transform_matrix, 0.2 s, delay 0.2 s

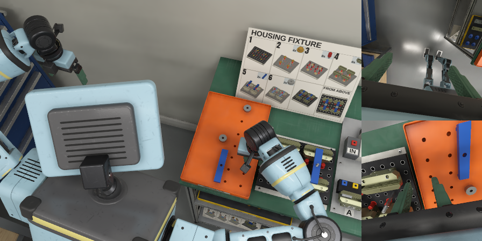R 425 -335 106, 0 -1 -100, -6 100 -1, 39. L 414 293 361, 0 0 -100, 0 -100 0, 110. Base. Camera -37 -343 1294, 40 22 -89, 35 -93 -8
right matrix: -0.998 -0.060 0.003 0.425 -0.060 0.998 -0.007 -0.335 -0.003 -0.007 -1.000 0.106; gripper: 0.039
left matrix: 1.000 0.002 -0.001 0.414 0.002 -1.000 0.001 0.293 -0.001 -0.001 -1.000 0.361; gripper: 0.110
base: 0.000 0.000 0.000

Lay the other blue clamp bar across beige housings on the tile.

right matrix: -0.998 -0.061 0.001 0.400 -0.061 0.998 0.000 -0.244 -0.001 0.000 -1.000 0.084
left matrix: 1.000 0.001 0.000 0.414 0.001 -1.000 0.000 0.293 0.000 0.000 -1.000 0.361
